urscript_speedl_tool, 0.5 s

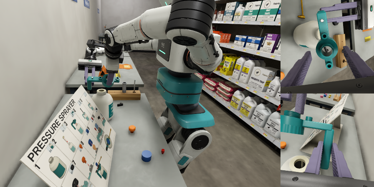R -248 308 787, 20 42 -89, -97 -7 -25, 21. L -138 247 747, -21 76 62, -14 -65 75, 80. Base. Camera 536, 3 41 91, 100 -6 0

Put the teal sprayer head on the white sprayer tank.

speedl(in_tool([0.000, 0.000, 0.000, 0.00, 0.00, 0.00]), a=5) # right
rq_move(255) # right
speedl(in_tool([0.000, -0.001, 0.085, 0.00, 0.00, 0.00]), a=5) # left
rq_move(102) # left
set_base([0.000, 0.000, 0.000])
